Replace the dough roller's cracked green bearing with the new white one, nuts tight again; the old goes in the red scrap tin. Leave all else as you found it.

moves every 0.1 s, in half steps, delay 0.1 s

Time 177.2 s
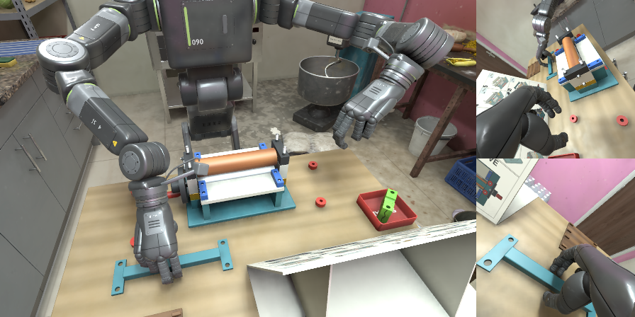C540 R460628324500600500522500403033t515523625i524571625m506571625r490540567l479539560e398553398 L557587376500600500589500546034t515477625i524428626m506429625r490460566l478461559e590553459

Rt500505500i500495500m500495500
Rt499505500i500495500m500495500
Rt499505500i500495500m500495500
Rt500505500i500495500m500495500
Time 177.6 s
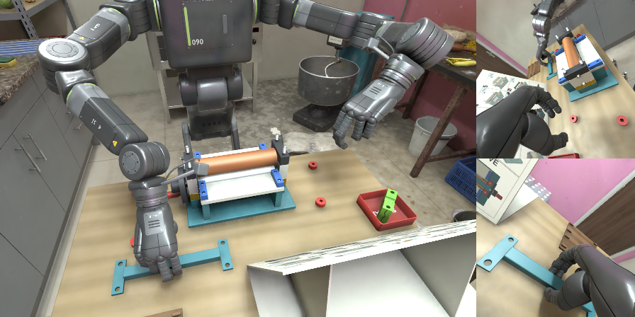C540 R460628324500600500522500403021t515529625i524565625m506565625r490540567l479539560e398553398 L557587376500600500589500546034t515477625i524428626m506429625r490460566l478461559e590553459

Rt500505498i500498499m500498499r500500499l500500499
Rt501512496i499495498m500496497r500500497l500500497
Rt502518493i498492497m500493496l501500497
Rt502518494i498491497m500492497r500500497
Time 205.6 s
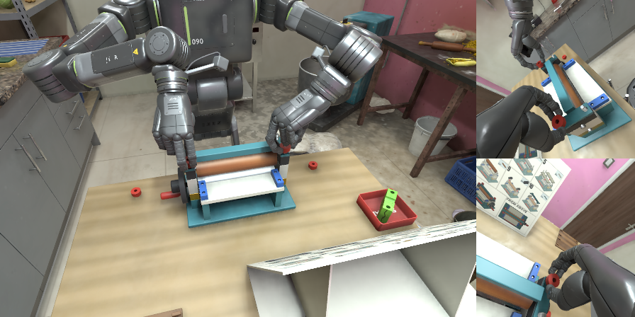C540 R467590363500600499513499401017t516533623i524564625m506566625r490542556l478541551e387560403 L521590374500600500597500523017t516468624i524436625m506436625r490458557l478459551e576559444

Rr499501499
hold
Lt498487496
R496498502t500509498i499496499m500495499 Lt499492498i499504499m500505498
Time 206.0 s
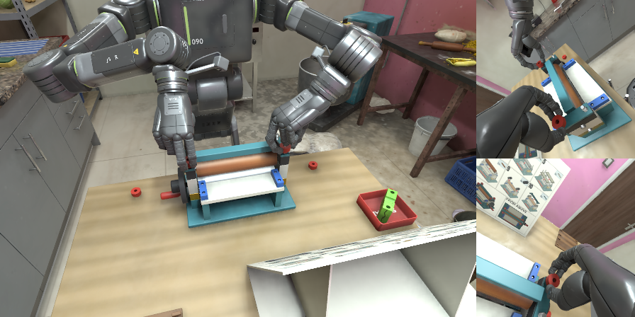C540 R467590363500600499512499401017t516533623i524564625m506566625r490543556l478542551e387560403 L521590374500600500597500523017t516468624i524436625m506436625r490457556l478458551e576559444

Rt500502500i500499500m500499500 L500498503500498500500t500499500i500501500m500501500
R494498501502480501500t500499500i500501500m500501500 L500498503500482500500t500501500i500499500m500499500
R494498501502442501500t500499500i500501500m500501500 L500498503500444500500t500501500i500499500m500499500
R496500502503412500500 L499498504500414500500t500502500i500498500m500499500
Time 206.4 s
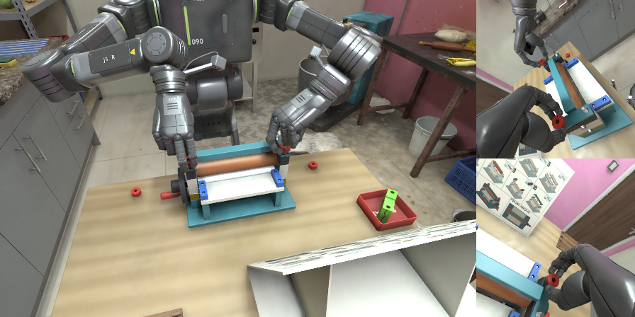C540 R467590362499600500523500403020t517532624i525566625m506568625r490543556l478542551e386560403 L521590374500600500594500534021t516470624i524434625m506434625r490457556l478458551e577559445

R498498503501402498500 L498498503500404500500
R499496502500402497500e464488515 L498500503500404500500
R500496500500402497500 L496498502499406502500e504504505
R500496500500404497500i499497499m500500499 L498496503499406502500t500501500r500502504l500502503
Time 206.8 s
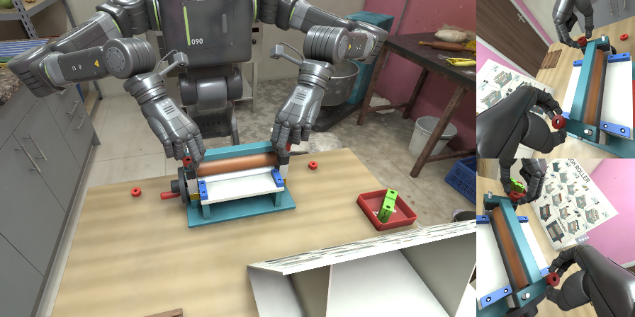C540 R466590362498600500581501441022t516531624i525568625m506568625r490543556l478542551e377558407 L521590374500600501549499587023t516471624i524432626m506433625r490457556l478458551e584558452

R502498501500402497500 L498498503500404500500t500501500
R500498503500402497500i499497499 L497498500501402498500t500502500r500500504l500501503
R500496503500420497500t499499500i499500500r501498510l501497509 L497498500500420500500t499498501i500505500m500504500r500501507l501501507
R500496500500458497500t500506499i499498500m500497500r500498509l501498508 L499496502498458499500t500496499i499503499m500503499l501501506
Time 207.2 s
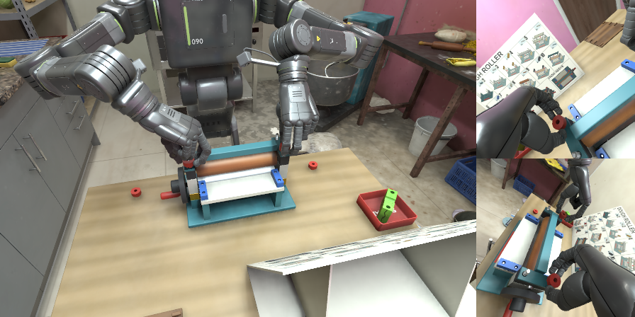C540 R466590362499600500600501509021t516531624i524566625m506569624r490542556l478541551e382559404 L521590374499600500481500598025t515473624i524433626m506433625r490459560l478460554e579559447

R502496501500490500500t500513496i499494499m500494498r500499504l501499503 L499498504501490498500t501489497i499505498m500505498r500500502l501501502
R500496503500502500500r500500497l501501498 Lt502482495i499506498m500506497r500500497l501500497
R500496503500522500500i499493498m500494498r500500497 L500498503501520498500t502482495i499508498m500507497l501500497
R500496503500560500500t500512496r500500497l500500498 L502498501500560500500i499509498m500508497r500500497l501500497
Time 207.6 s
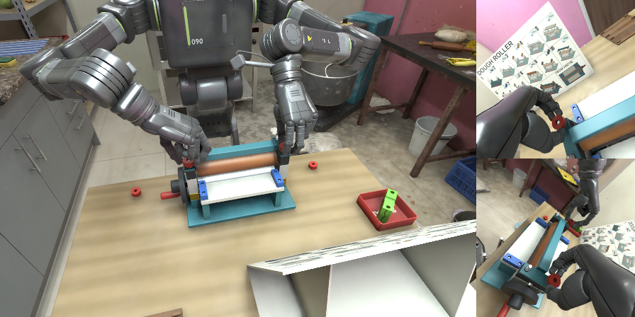C540 R466590362500600500599500517019t516533623i524566625m506567624r490541561l479540556e386559403 L520590374500600500473500596018t515469624i524436625m506436624r490460563l479461557e576560445

R500496503500588500500t501513496m500493498r500501497l500500498e450490520 L502498501500588500500t501483494m500508497r500500497l500500498e541494538
R500496503500596500500m499493498l500500498 L502498501500596500500l500500498e536486535
R500496500498596499500t502515495i499493498m499492497r500501497l500501498e480498510 L499498502500596500500r500499497l500500498
R500498500498596499500t502516495i499492498m499491497l500501498 L499498502499596502500
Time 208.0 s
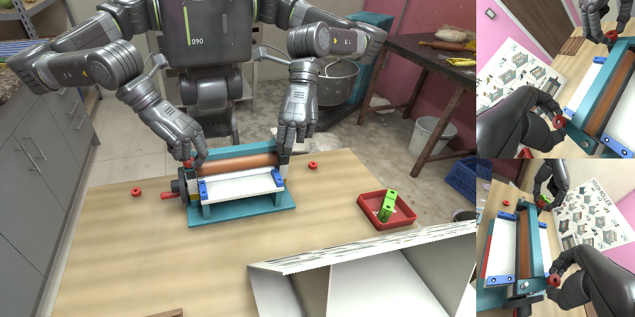C540 R466590363499600500590501456018t515533623i524566625m506567625r490541558l479540553e377557406 L521590374501600501535499594017t516468624i524435625m506437624r490460559l479461554e583558451

R499498502500596500500r500501498 L500498503500596503500i498510497r500499498l500499498
R499496502500596500500l500501499 L500498500500596500500
R498498499500598500500 L499498502500598500500t500484495r499499499
R497496500500578500500t500508498i499495499m500496499 L500498503500578500500t500492498i500505499m500504499
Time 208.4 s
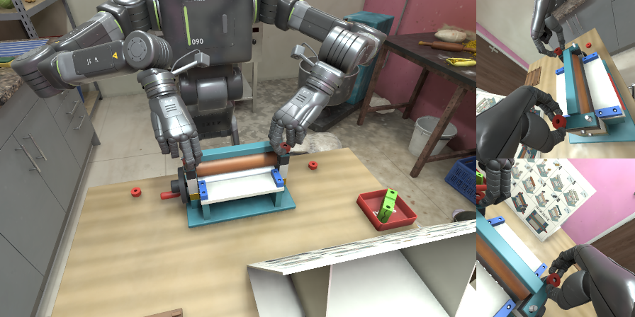C540 R467590363500600500538500408017t517534624i524566625m506567624r490542556l478541551e380558405 L521590373500600500588500548017t516468623i523435625m506437624r490459557l479460552e581558449

R496496499499538502500t499500500i499500500m500501500l500499500 L500498503500536500500t499500500i501500500m500500501r500500501l500501501
R494498501499486502500t499500500i500501500 L499498504501486498500t500501500i500499500m500499500e510494507
R496498502500436500500t500500499i500502500m500502500 L499498504501436498500t500501500i500499500m500498500
R496498502500408500500e442492524 L498498506500410500500t500501500i499499500m500499499
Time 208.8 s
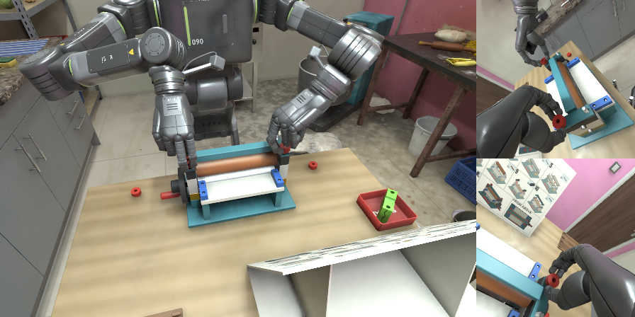C540 R467590363500600500526500403021t517531624i524567625m506567624r490542556l478541551e385559403 L521590373500600500593500536021t515470624i524434625m506435625r490459558l478461553e578558446

R496498502500400500500m500499500 L496500505500402500500e529500532
R499498502501402498500e470486513 L498500503500404500500i500499500e506522515
R502498501501406498500i500498499m500498500 L499498502499408502500
R502496501500406497500 L499496502497408500500i500501500
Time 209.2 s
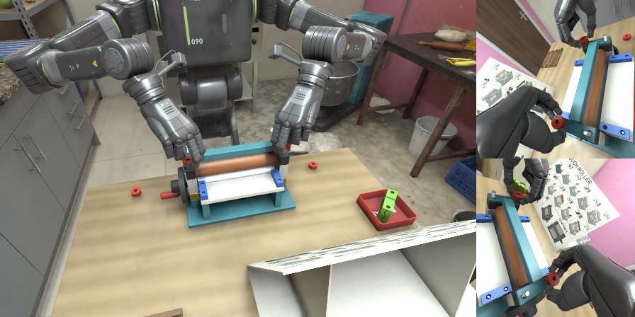C540 R466590362498600500583502444021t517532623i524569625m506568625r490542556l478541551e376557407 L521591374500600501547499588023t515471624i524432626m506434625r490459558l478461553e583559452

R502496501501404496500i500497499m500498499 L499496502498406499500i500501500
R500496500501404496500m500498500 L496498502501404498500
R500498503500424497500t498497501i499501501m501500501r500498510l501498508 L496496502500424500500i500502500m500501501r500501508l501500507
R500496503498464499500t499504499i499499500m501498499r500498509l501499507 L498496503500464500500t500494499i500504499m500502500r500501507l501500506
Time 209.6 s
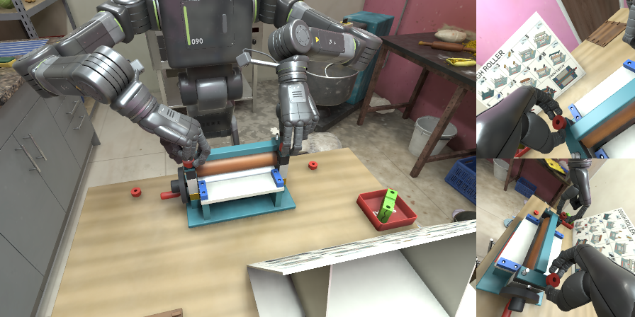C540 R466590362500600500599500510020t517531623i524567624m506567625r490542556l478540552e382558404 L521590374499600500479500598023t515472624i524433626m506434625r490459558l478461553e578561447

Rt500512497i499495499m500494498r500500504l501500503 L499498504501492498500t502486496i499507498m500505498r500500502l500499502
R501496506500502500500t501514496i499494499r500500497l501501498 Lt503480494i499509497m499507497r500500497l500500497
R501498506500524500500t501513496i499494499m500493498r500500497 L499496502501524498500t502485496i499506498m499505498l501500497
R499498504500564500500t502515495i499494498m500492497r500500497l500500498 L500496500500564500500t502489497m500504499r500500497l501499498
